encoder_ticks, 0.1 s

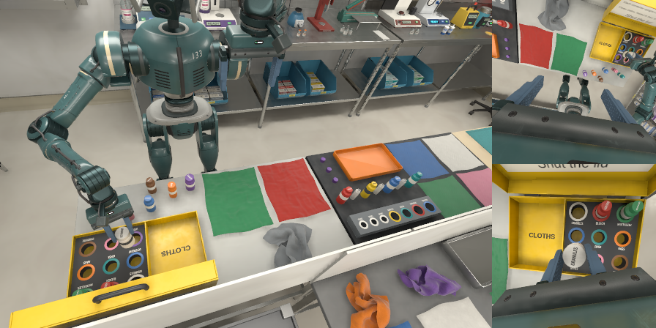R joints 53 45 -50 91 58 -81 19, 569 -261 174, 35 11 -93, 27 -96 -1, 40. L joints 143 5 -124 40 -37 115 -149, 480 115 620, 0 0 -100, 0 -100 0, 110. Torso joints 489. Base. Camera 962 -88 961, -57 28 -77, 30 95 13
2655,2561,1475,3085,2712,1132,2263,40,3672,2108,643,2504,1625,3361,352,110,489,0,0,2048

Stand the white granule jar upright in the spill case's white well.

2703,2478,1465,2952,2662,1138,2285,36,3672,2108,643,2504,1625,3361,353,110,489,0,0,2048
